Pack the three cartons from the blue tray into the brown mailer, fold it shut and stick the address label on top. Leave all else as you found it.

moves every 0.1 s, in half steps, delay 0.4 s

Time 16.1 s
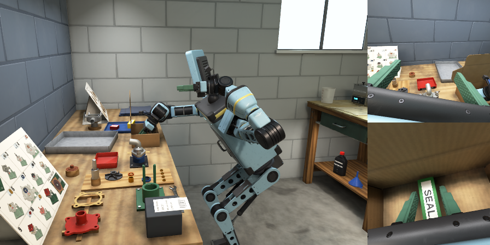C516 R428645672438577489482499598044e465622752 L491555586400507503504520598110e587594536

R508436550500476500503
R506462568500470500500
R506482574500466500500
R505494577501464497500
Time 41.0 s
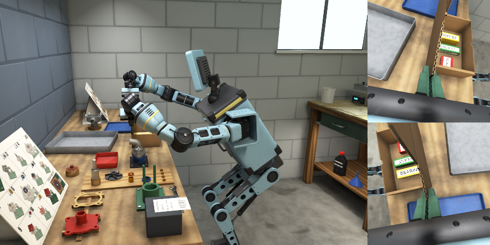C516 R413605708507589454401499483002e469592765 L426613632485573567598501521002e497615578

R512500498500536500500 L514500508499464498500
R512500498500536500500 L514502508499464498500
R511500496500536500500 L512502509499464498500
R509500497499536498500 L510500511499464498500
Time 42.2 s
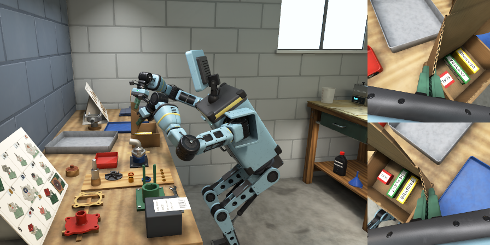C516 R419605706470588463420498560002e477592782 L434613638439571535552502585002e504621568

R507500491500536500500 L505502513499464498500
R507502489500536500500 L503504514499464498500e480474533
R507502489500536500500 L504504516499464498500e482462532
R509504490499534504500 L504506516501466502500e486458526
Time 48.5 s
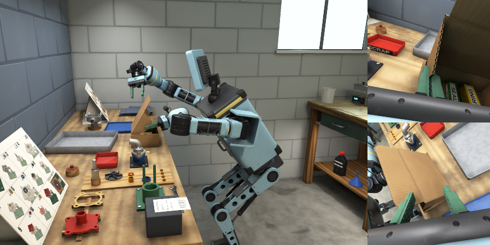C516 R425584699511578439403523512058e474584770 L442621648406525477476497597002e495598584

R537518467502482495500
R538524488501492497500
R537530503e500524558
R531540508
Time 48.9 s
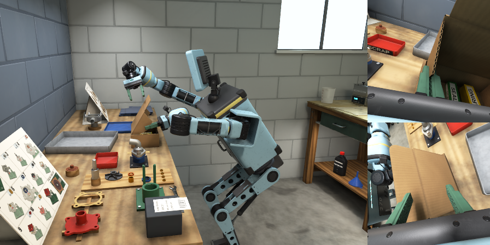C516 R428584686532578446406531488069e469581749 L442621648406525477476497597002e495598584

R524550506
R510554503 L498502501
R499552503500498506492
R494540500498500518500
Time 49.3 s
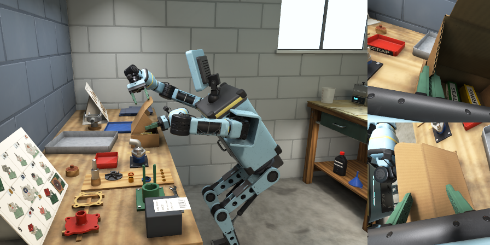C516 R437590683537578449407533484069e468585753 L442621648405523477476497597002e495598584

R492526501496500529485
R491518499494500536500
R491518499494500536490
R489514500496502531494
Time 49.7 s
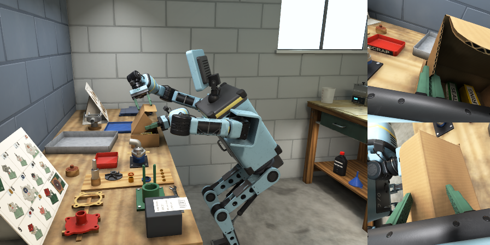C516 R439599684535578449407531482063e468591760 L442621648406524477476497597002e495598584

R492512501498500524500
R494510500498500513500
hold
hold
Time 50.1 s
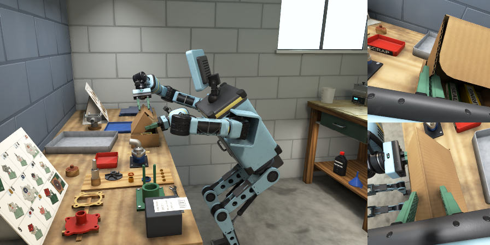C516 R438602684515582445402506482045e470593768 L442621648406524477476497597002e495598584

hold
hold
L500502500501500496518
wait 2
L498500501
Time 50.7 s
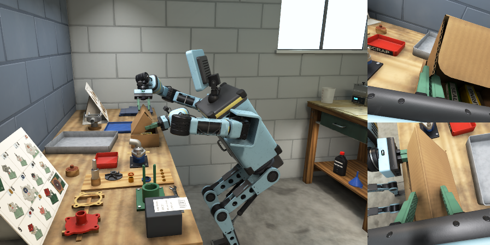C516 R437602684509582444402498482048e471593771 L442621648406524477476497597002e495598584

L505500502
Re500500500 L526498507501500496500e502472510
L550496507503498490500e506444517
L564492500503492484500e510432516
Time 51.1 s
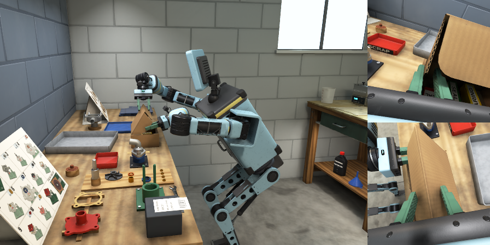C516 R437602684509582444402499482048e471594771 L443621648406526477476497597020e495598584

R498504501499502504500 L560490484505486479503e515438512
R508514504499502515500 L540490464507478478500e519448495
R517524505496500525500 L519492446505474479500e525456480
R519528506494500530500 L511488432503474478500e536450465
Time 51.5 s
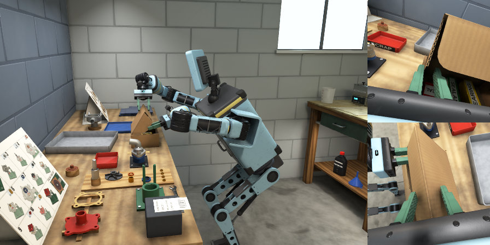C516 R437603684509582444402499482048e471594771 L448621649407529477475497597020e495592586

R519528506495502532500 L511482419498478477500e543458450
R518530504496502531500 L511476407489494481500e555476424
R517532505496500529497 L507474404482512485503e568490407
R515532505494500530496 L507472404478522487500e579500403
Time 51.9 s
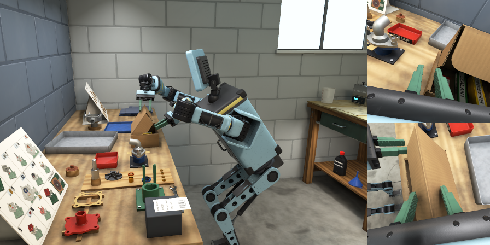C516 R440605684501582442402489482048e473595776 L457619642417543466461498592023e500580585

R514534503494500530510 L506472406476524487500e585508407
R512534504496500529500 L506474406476524487500e584530410
R510534505497500527500 L506474406476524487500e583548412
R508534504497500527490 L504474405476524487500e581558424
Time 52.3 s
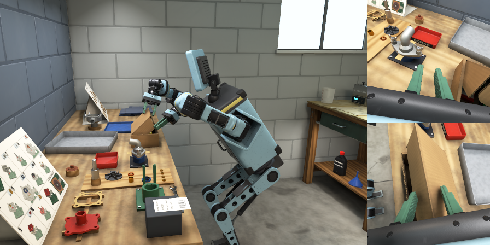C516 R444610685483577439407466483047e478598785 L459614623425552458457510590026e512574570

R507530502497500520493 L504472405476526487500e583560436
R507522502500500500500 L505474404476526487500e583560446
R507510502503500480503 L507474404475524490500
R507506502506500470500 L505474404474524488500
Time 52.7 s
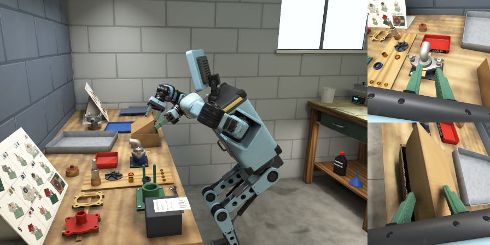C516 R447617686467569436417446485057e482603793 L461608602424553463475530592026e530580550

R507504502508500469500 L506472406476526487500e574538475
R507504502506500470500e487490483 L508474405476526487500
R507502502506500470505 L510476405474524488503
R507504502505500468500 L510474405475524490500
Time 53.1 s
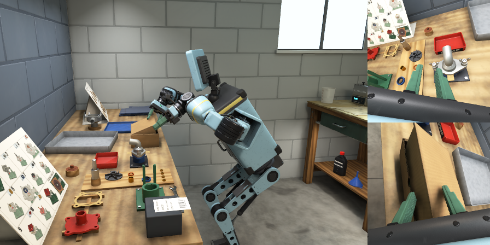C516 R449621686466568435418444485055e484604794 L462602581422554468496547588026e548592538

R504504501505500468503 L511478402476526487500
R504504501506500470500 L515482401476526487500
R504504501507500472500 L517484400477524489503
R504514501 L519488401477524489500
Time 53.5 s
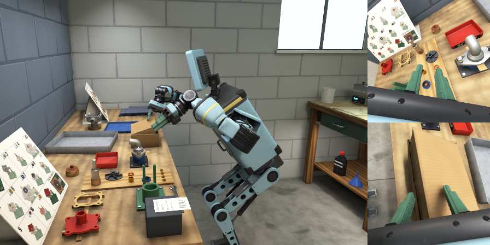C516 R450621687482577439408464483059e481603791 L464597560422557472517561577029e563599534

R504522501 L523492400477522489500
R504524501499500498500 L526498401477522489500
R503522501e504500505 L530502402479522490505
R503518501e504498505 L533506403479520490500
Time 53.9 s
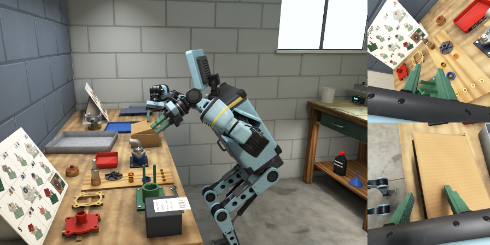C516 R451622687499582442403486482062e478602787 L467593538423559477536570561032e572602533

R500512500e500504500 L537510403482518492504
R500508500 L540516406482518492500
R498498501502500499497 L545522407485516493505
R494474500501500497500 L547530413487514494500
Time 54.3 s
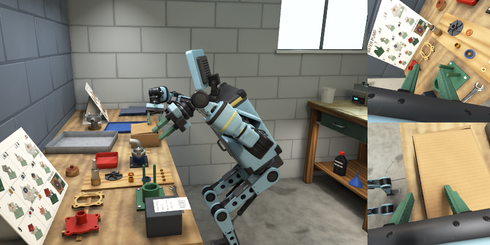C516 R452626687501582442402489482062e479604788 L473592517424563481551575542037e576604533

R482454502497500497486 L550536416487512494505
R454458508493500494500 L555542422490510495500
R427474516492500490484 L557546428492506496505
R415488518491498488500 L560552431495504498500
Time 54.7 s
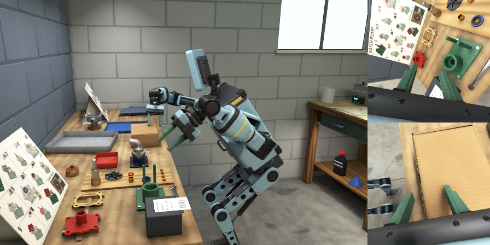C516 R452628687501582443402489482059e479604788 L482596496426565483561575525046e579605533

R416492516491498488489 L559556436497504499505
R426494514492500490500 L560556442
R442494511493502494500 L553550453499502498500
R469496507 L541538466
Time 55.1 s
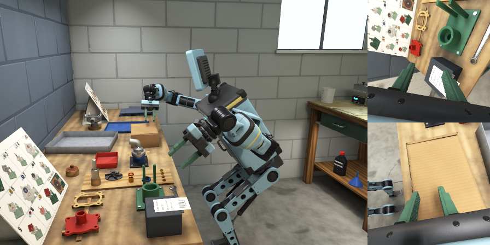C516 R443620689505580440402493482031e477603785 L494605479427567484565574515056e582607533

L526526478
R500500500500500500500 L513512489
L503502497500500500503
L498500501
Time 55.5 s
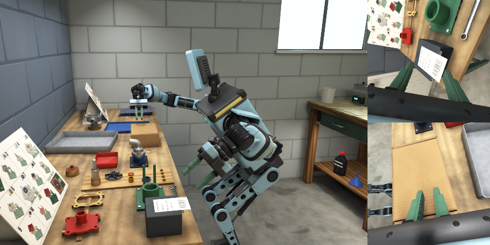C516 R427618692512575435402499482020e473605778 L507616466428567486566574513061e586608534

hold
hold
hold
hold
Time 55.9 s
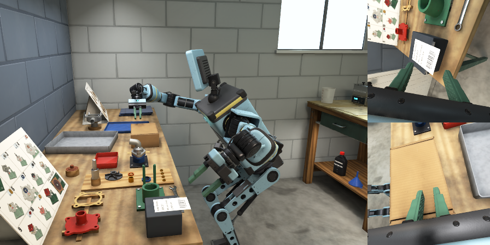C516 R426618692512575435402500482020e472605777 L510620463428568486567574513064e587608534

hold
L500498500
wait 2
L497502499
L484516497
L471530496
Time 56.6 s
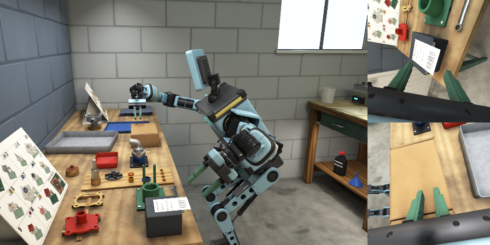C516 R426618692512575435402500482020e472605777 L510620463428568486567574513064e586608534

L461534493
L459532494
L464526494
L473516495
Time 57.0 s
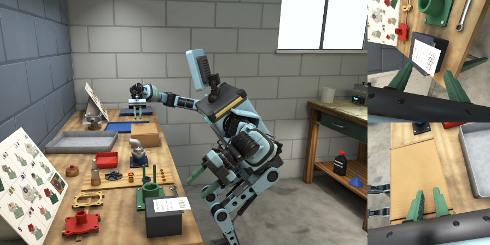C516 R426618692512575435402499482020e472605777 L508622463428568486567574513064e586608534

L484508497
hold
hold
L502500499500500500460
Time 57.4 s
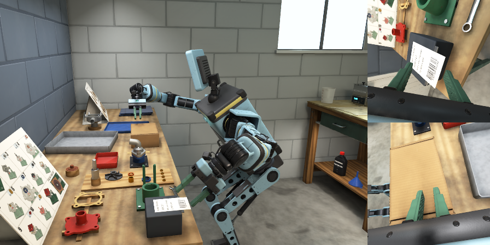C516 R426618692512575435402500482020e472605777 L500628462428568486567573512064e580608533

L500500500500500500460
L500500500500500500460
L497498499499500503460
R497502499 L490500497498502501467
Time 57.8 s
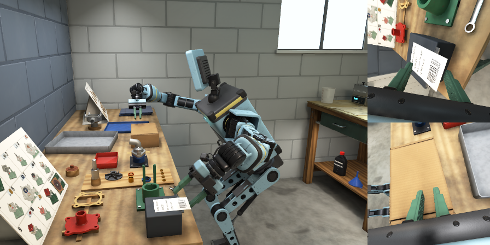C516 R426618692512575435402500482020e472605777 L499629462428568486567574512064e579608533

hold
L500498500500500500500
hold
L500506500
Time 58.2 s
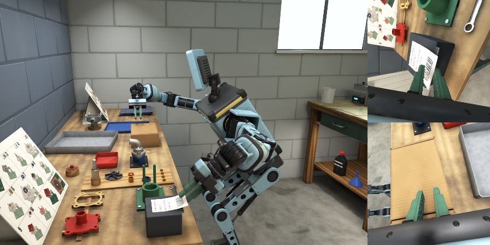C516 R426618692512575435402499482020e472605777 L499629461427567486566574512011e579608533

L502496499
L504482501
L509462501
L511450502
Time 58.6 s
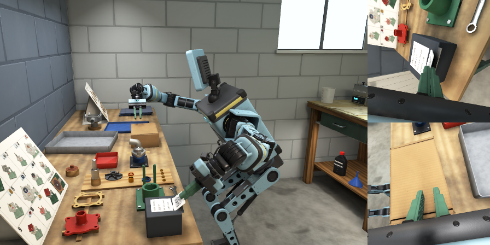C516 R426618692512575435402499482020e472605777 L498628461427567486566575511000e578608533

L511442502
L514438503
L517440505
L516448503
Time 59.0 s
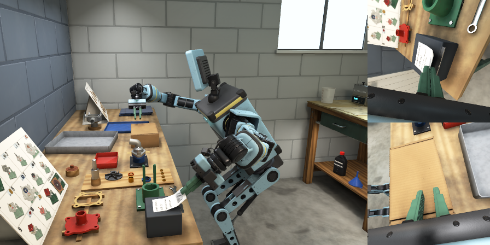C516 R426618692512575435402500482020e472605777 L500622461428568486567574512000e577607533

L511470500
L503490501
hold
hold
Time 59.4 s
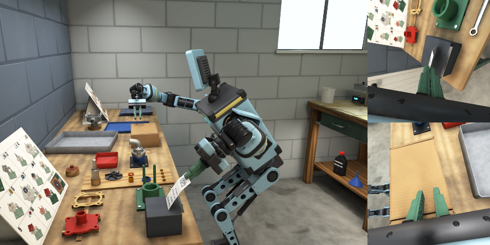C516 R426618692512575435402500482020e472605777 L503609462428568486567574512000e574604533

L488476507
L474450516
L460428532
L456420544
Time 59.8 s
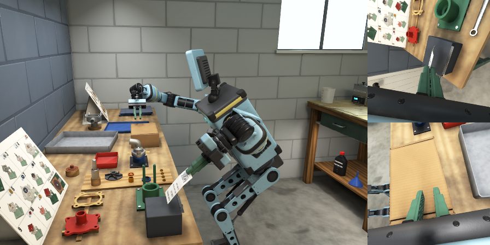C516 R426618692512575435402500482020e472605777 L504606462428568486567574512000e573602533

L455422557
L455432568
L457444580
L458456588
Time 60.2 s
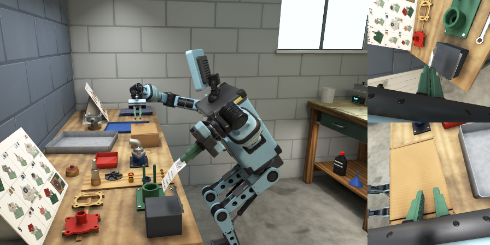C516 R426618692512575435402500482020e472605777 L497595467428568486567574512000e568598534

L460466595
L464474599
L467482602
L469488601
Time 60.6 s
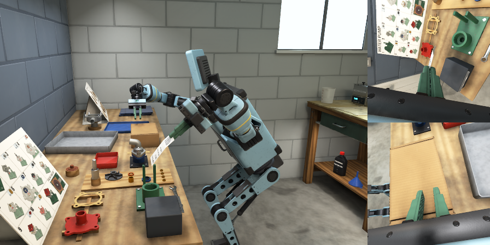C516 R426618692512575435402500482020e472605777 L488581483428567485566574512000e564595534

L469494603
L470498605e498496501
L470502605e496494501
L474504603
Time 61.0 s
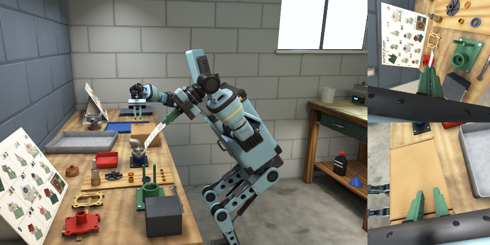C516 R426618692512575435402500482020e472605777 L480575504427567485566574512000e565597534

L475508605
L475508605
L475508605
L475510605
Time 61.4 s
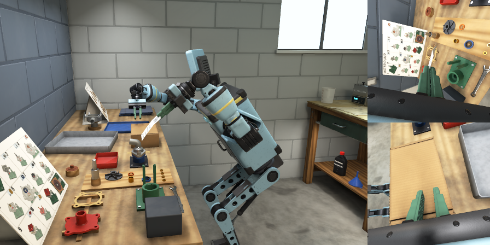C516 R426618692512575435402500482020e472605777 L473575527427567485566575512000e564596534

L476512604e460478513
L476514604
L476512604
L476514604
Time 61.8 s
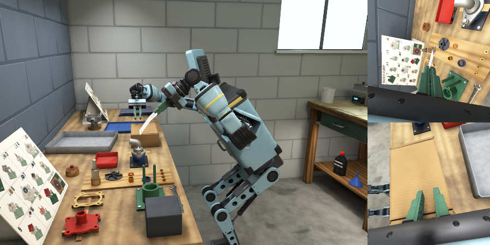C516 R426618692512575435402500482020e472605777 L467577550427566485565575512000e558595535

L476516604
L476516604e438468535
L476516604
L477516606
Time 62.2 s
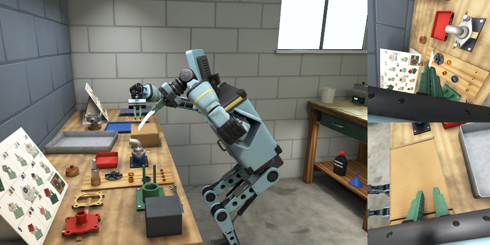C516 R426618692512575435402500482020e472605777 L462579573427566485565575512000e548590538

L478520604501500497500
L478520604
L478520604
L478522604e445470565
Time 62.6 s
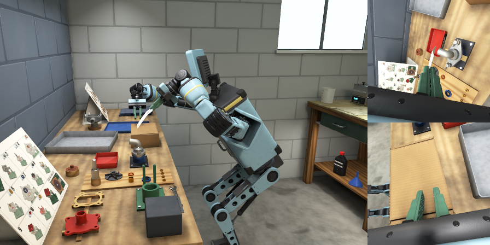C516 R426618692512575435402500482020e472605777 L457583596426566485565575512000e535585546

L478526602e451470569
L480526603e448480574
L482528602e448488579
L481530601
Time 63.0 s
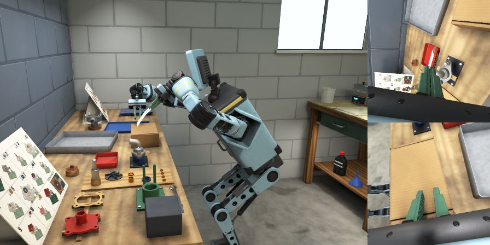C516 R426618692512575435402500482020e472605777 L452587619427567485566574512000e519580558

L480532601
L480532601
L482532602
L483532600
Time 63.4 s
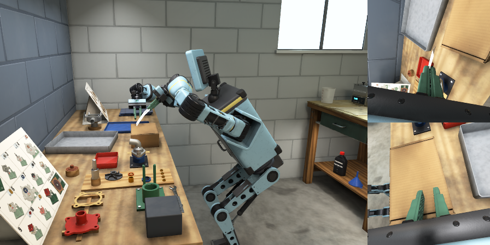C516 R426618692512575435402500482020e472605777 L448593641427567485565575512000e508575575

L485534586
L488536566
L493534539
L498532513
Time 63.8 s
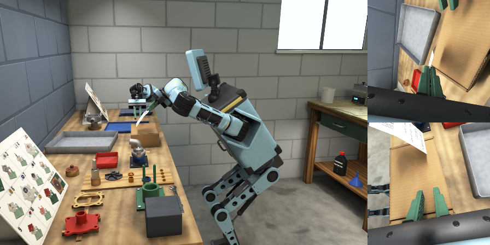C516 R426618692512575435402500482020e472605777 L444600664427566485565575512000e499575594

L511530502
R501500496500500500493 L522528503
R504504477 L523528504
R509508454500500500487 L520530503
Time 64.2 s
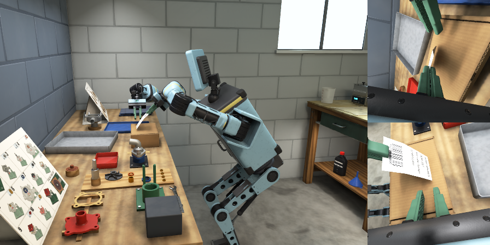C516 R426618692512575435402500482020e472605777 L441607676426566485565575512000e495578608

R511512432 L518534502
R513516419 L513536502
R514520427 L509534501
R510524447 L504528501
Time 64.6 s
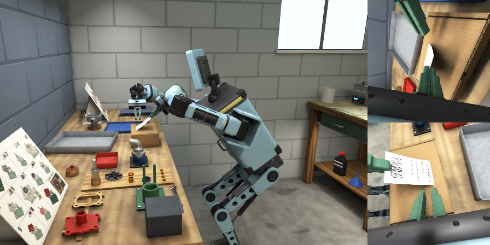C516 R427618689512575435402500482006e472605776 L445614677426566485565575512000e494580608

R505526473 L503516501
R499528492
R500522500
R501514502
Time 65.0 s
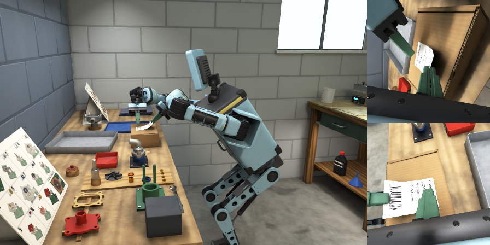C516 R429622673512575435402500482000e468606768 L448621677426566486565575512000e492583608

R501508502
hold
hold
L500500500500500500514
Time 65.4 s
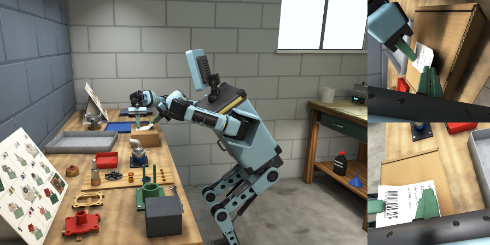C516 R430627671512575434402499482000e468608766 L448623677426566485565575512000e492584608

L500498500500500500515
L511494502
L527492503500500500505
L538488493500502500500
R503506501 L536486476499504498512
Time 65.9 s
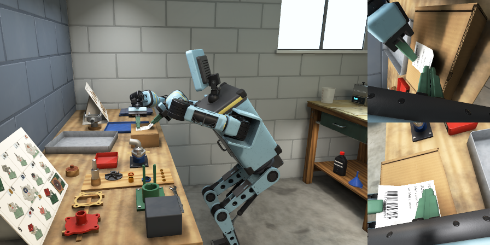C516 R430627671511574434402499482000e468609767 L448623677426566485565575512002e492584608

R512492504 L520480444499506498500
R525478506 L506476417501508497512
R541476508 L498472403501508497500
R550492509e514492533 L498472401499510498512e543498391
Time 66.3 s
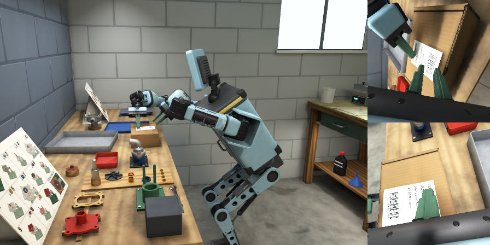C516 R430627671511574434402499482000e468609767 L453621677426566486565575511020e493583607

R535512508 L497472403499510498500e551500394
R514524503 L497472405499510498510e555506401
R503524501 L497474410499510498500
R503512501 L498476418501508497504
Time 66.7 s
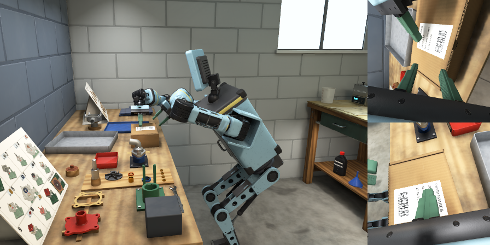C516 R435624672511575435402499482000e469607770 L456616661427567490567574508044e497582589

R511490502 L499482439501506497500
R523474504 L498490460
R537474508 L498494484
R547494511
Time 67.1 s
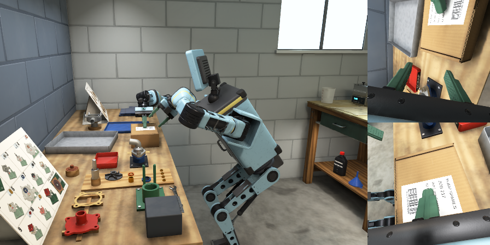C516 R439627673511575435402499482000e470608774 L455610640427568496568573502066e509583567

R534514507 L500500500
R514526503
R502524499
R498516501
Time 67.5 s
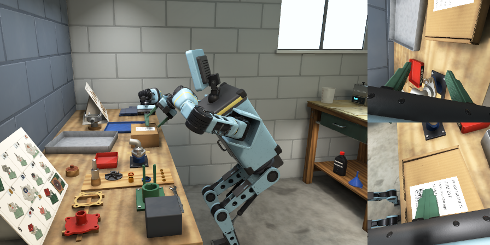C516 R444624674511575435402499482000e471607776 L455607631428569499569572501070e515586559

hold
R500506500
hold
hold
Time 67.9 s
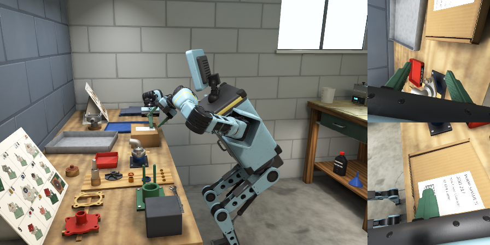C516 R449628675512575435402499482000e473609779 L455607630428569498569572501070e515586559

R498474505502502499510
R495444517500506500523
R487436547498516501500e521468533
R480448580497526499525e540474562
R476456596497534499500
